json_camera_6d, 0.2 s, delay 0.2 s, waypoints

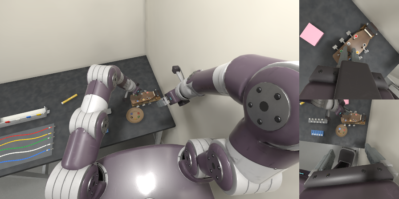R 86 -1 624, -29 22 93, 84 -42 36, 94. L -77 -56 970, 30 18 94, 78 52 -35, 14. Camera 897, 0 -54 -84
{"right": {"position": [0.086, -0.001, 0.624], "rotation": [-0.465, -0.883, 0.060, 0.836, -0.415, 0.358], "gripper": 0.094}, "left": {"position": [-0.077, -0.056, 0.970], "rotation": [0.553, -0.833, -0.018, 0.779, 0.524, -0.345], "gripper": 0.014}}

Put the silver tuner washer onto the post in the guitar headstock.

{"right": {"position": [0.086, -0.001, 0.624], "rotation": [-0.464, -0.884, 0.060, 0.836, -0.415, 0.358], "gripper": 0.094}, "left": {"position": [-0.072, -0.064, 0.993], "rotation": [0.559, -0.829, -0.022, 0.773, 0.530, -0.349], "gripper": 0.013}}
